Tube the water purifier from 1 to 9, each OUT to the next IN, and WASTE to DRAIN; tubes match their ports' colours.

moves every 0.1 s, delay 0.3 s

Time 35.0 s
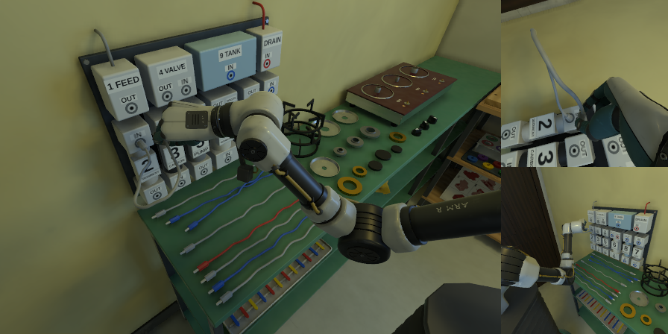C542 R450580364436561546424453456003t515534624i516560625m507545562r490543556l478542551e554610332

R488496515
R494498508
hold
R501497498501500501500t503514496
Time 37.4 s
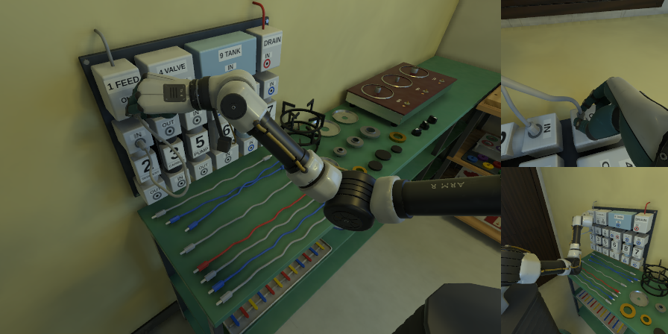C542 R437573374426552543433450445002t518535624i517559625m507545563r490543556l478542551e548600339

hold
hold
R500499500t500522491i503479491
R502499496t500508498i501493498
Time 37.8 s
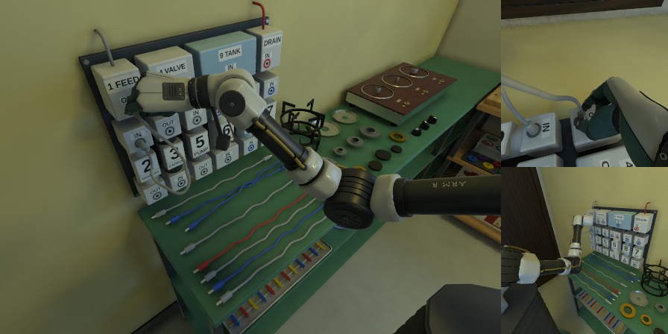C542 R437573375426552543433450445002t518535624i517559625m507545563r490543556l478542551e548600339

R503499494500500500500t500499500i500501500
R506498491499499499500t501497500i499503500
R510496488t501496500i499504500
R511495486499499499500t500495500i499505500m500499505r500498504l500499501
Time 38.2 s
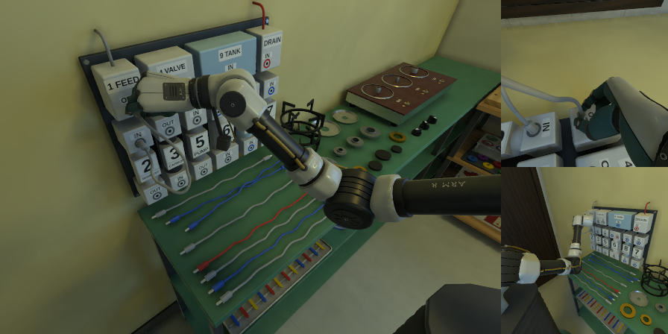C542 R437573375426552543433450445003t517534624i517560625m507545562r490543556l478542551e549601339

R508496490499499500500t498496500i499503500m500499506r500499503l501498505
Rt498498500m500500506r500498507l500499504
Rm499500504l500499503
Rt499500500r500500504l500500502
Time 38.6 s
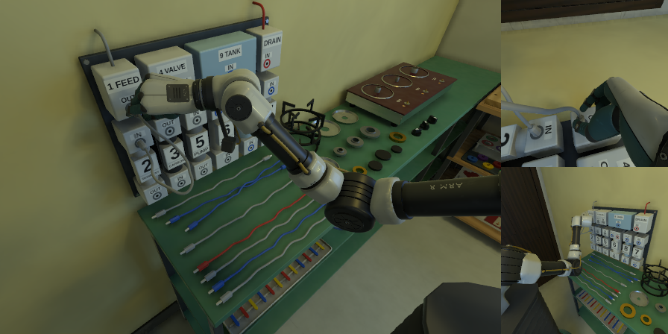C542 R440572371426553541433450445010t518529625i516565625m507544565r490542558l478541552e550603338

Rt499500500m500500502r500500502
R501499499t499506500i500495500m500500505r500500503l501499504
R501500500m500500504
R501500501i500495500
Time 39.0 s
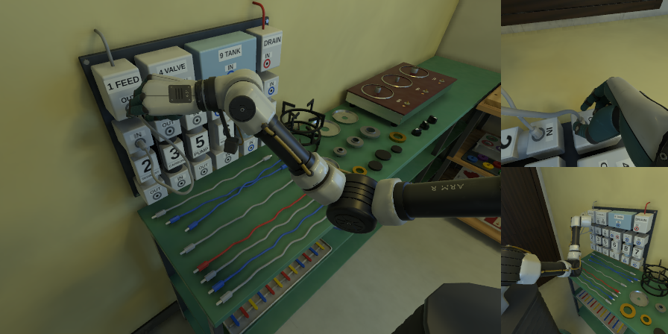C542 R441572371426553541433450445012t516528625i515566625m506544570r490541563l478540556e550603338

Rt500505500i500495500
Rt500505500i501495500
R501498499t500505500i501494500
R500498500t500505500i501494500
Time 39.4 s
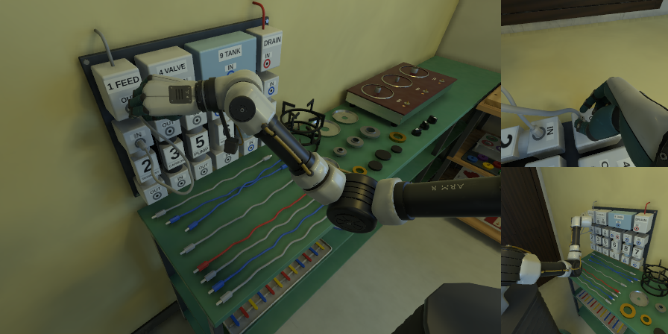C542 R441573372426553541433450445004t515534625i516560626m506544574r490540566l479539560e551603339

R498498502t500506500i501494500
R496497504t500507500i501493499
R494497507t500512496i501490496r500500499
R493498510t502529487i504473487m500500498r500500497l500501498
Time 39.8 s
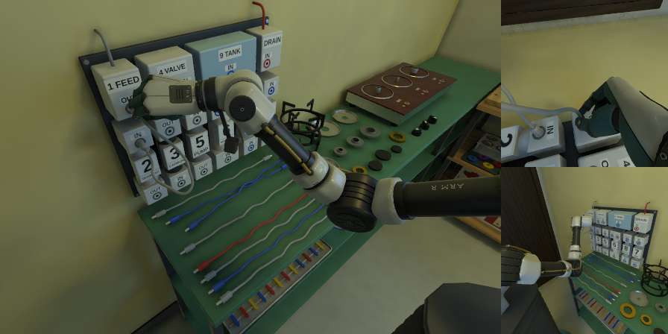C542 R441573372426553541434450445000t515537625i516555626m506544574r490541566l479539560e551603339

R492499513501500500500t502525490i504475490m500500497l501500497
R491500514t501519493i503481493m500500497r500500497
R491500515t500514496i501488496m500500497r500500497l500501498
R492500513t500514496i501490497r500500499
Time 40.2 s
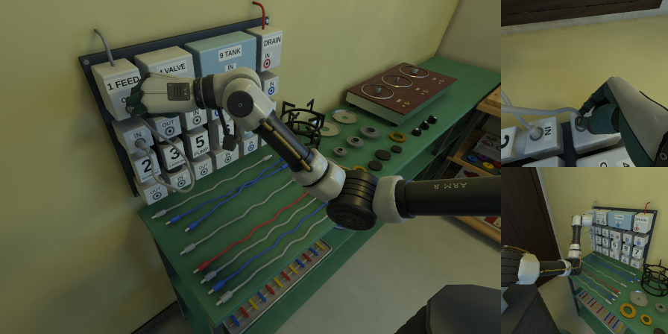C542 R440572372426554540434450444000t516538626i517555626m506544574r490541565l479539559e549601340

Rt500515496m500500499
R492501513m500500501l500500501
hold
hold
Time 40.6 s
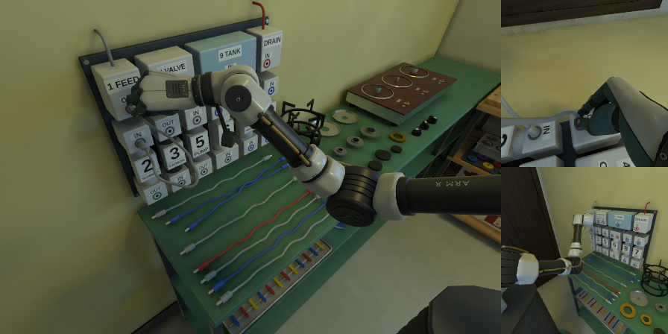C542 R439572373426554539434450444000t516536626i517552626m506544570r490540562l479540556e549599341

hold
R494500509
R496500506t499511497i500493498m500500501r500500501
R498500502t499501498i499503499m500500502r500500502l500500501
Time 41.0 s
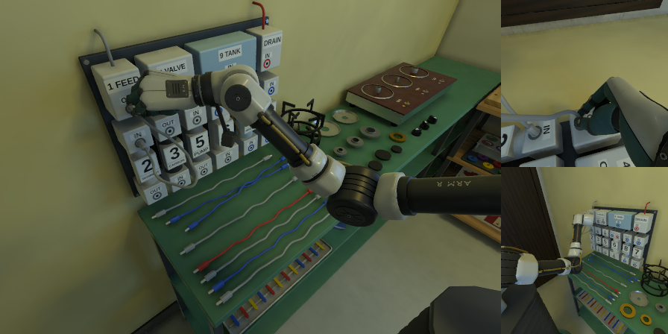C542 R439572374426554539434450444000t516536626i517553626m506544571r490540562l478540557e548599341

R501500499t499493498i498511499m500500503l500499502
R501498499t499491499i498513499m500500503r500500502l500499502
R503496497t499491499i498512499r500500502
R509489494t499496500i499505500
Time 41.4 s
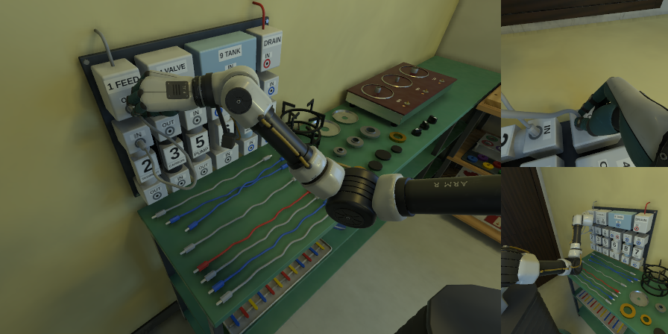C542 R439572373426554540434450444000t516535625i516556626m506544573r490540564l478539558e549601340

R515483493t500499500i500501500
R517480494
R517482496
R519486498501498497500
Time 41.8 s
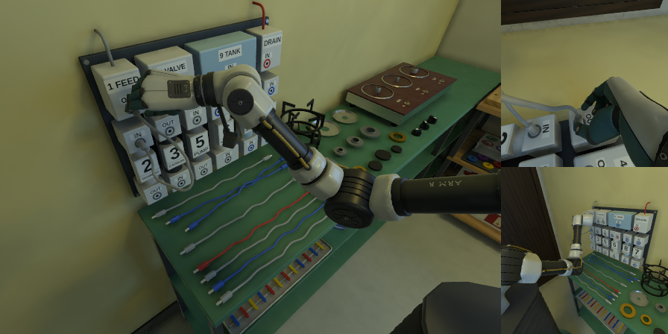C542 R441570373426553541434450444013t515527624i515567625m506544575r490540566l478539559e550601340

R523493500503495494500
R525510502507490490500
R525530502510486487500
R523547498511481485500
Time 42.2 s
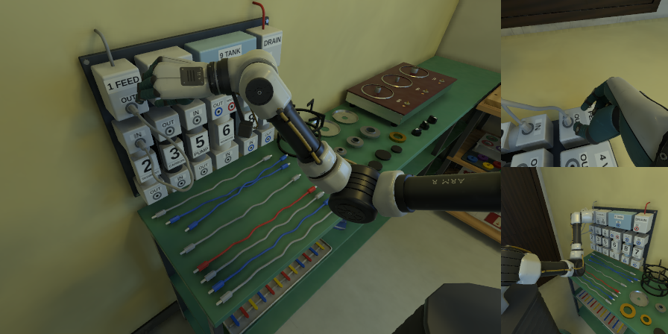C542 R448564372426554540433453442013t515528624i515566625m506544575r490540566l478539559e552601343

R521555492511477485500
R518557484510475487500
R516557477508474489500
R514557473507473491500
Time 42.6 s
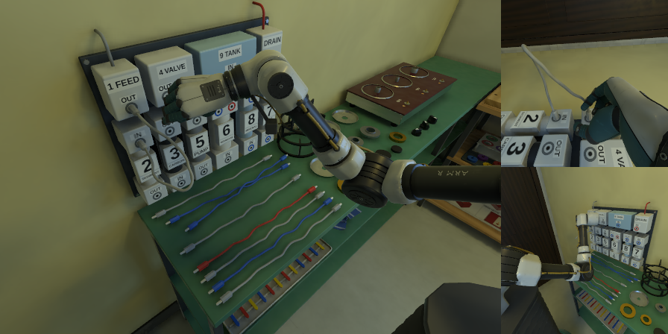C542 R459582372429563531444476421012t515528624i515566625m506544575r490540566l478539559e565601355

R513556471506472492500
R511556469506472493500
R510556468506471493500
R510553467506470492500
